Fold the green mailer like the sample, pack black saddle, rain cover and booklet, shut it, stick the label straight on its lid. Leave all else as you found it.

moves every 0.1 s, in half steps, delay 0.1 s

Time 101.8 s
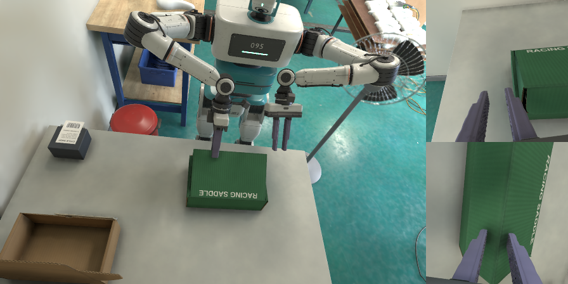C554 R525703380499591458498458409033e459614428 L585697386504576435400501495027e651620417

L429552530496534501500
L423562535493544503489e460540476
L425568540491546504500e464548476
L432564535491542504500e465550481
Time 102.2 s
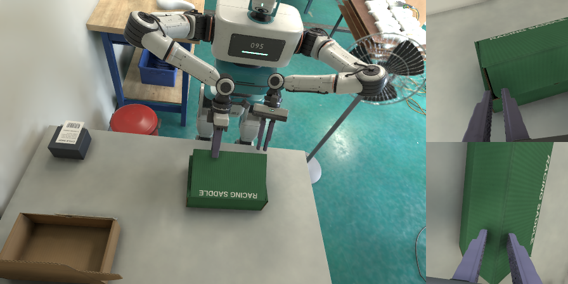C554 R525703380499591458498458409033e459614428 L569710393484572433403501524016e642629411

L458540504495524503500e487528491
L488512471500508502500e509502504
L501502457e519492508
L502500458e515488507
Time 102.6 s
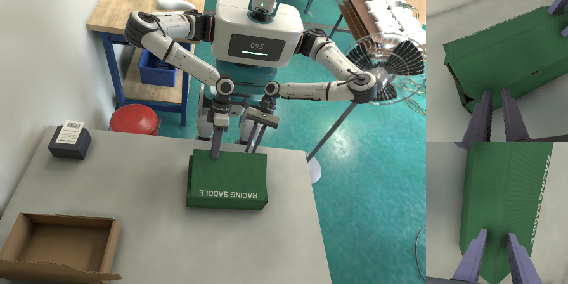C554 R525702380499590457498457410032e459614428 L564716390476571434406500535016e642632410

R500502500500500500490 L500498471e509494504
R500502502
hold
hold
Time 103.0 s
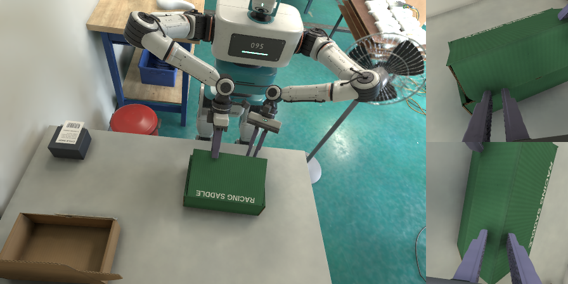C554 R525703380499590457498457410022e459614428 L564715386475571434406500535016e643631411

R500502500502500500509
hold
R500502500500500500500
hold
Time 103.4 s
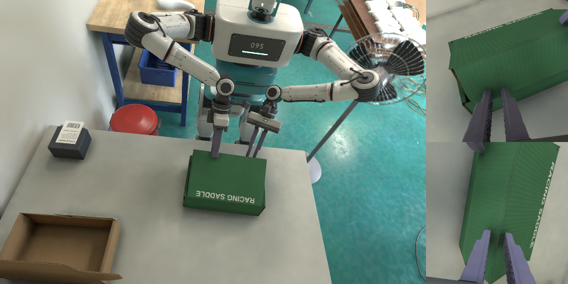C554 R525703380499591458498458409031e459614428 L564715387475571434406500535016e643631411

R500500498
R500500500 L500498502
L505486513
L515470528502500500500
